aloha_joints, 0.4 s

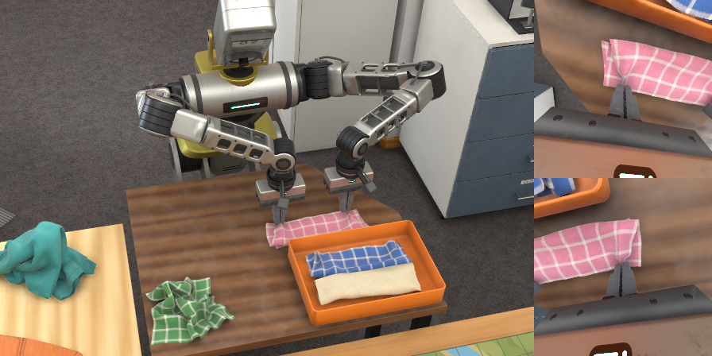R joints 123 7 -116 99 -58 67 -103, 377 15 830, -1 0 -100, 0 -100 0, 2. L joints 117 49 -111 118 -75 82 -116, 379 188 831, 0 1 -100, 0 -100 -1, 2. Torso joints 234. Base. Camera 1632 -407 2164, -71 22 -67, 28 96 2
[2.041, 0.862, -1.942, 2.061, -1.307, 1.435, -2.023, 0.02, 2.148, 0.129, -2.033, 1.735, -1.008, 1.168, -1.790, 0.02, 0.234, 0.000, 0.000, 0.000]

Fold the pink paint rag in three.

[2.008, 0.854, -1.955, 2.072, -1.342, 1.404, -2.004, 0.00, 2.121, 0.110, -2.047, 1.737, -1.032, 1.139, -1.771, 0.00, 0.234, 0.000, 0.000, 0.000]
